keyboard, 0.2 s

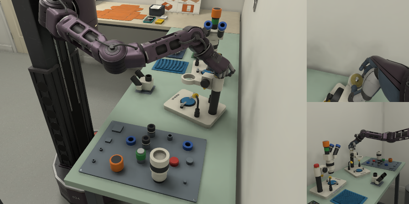R 252 450 803, 20 91 37, 85 3 -52, 28, tips 13 11 90, 13 67 92, 5 37 62, -8 34 55, -19 34 49. Base. Camera 651, 0 59 81, 100 0 0

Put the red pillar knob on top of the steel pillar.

> r9 ring 0 -1 1 little 0 0 1
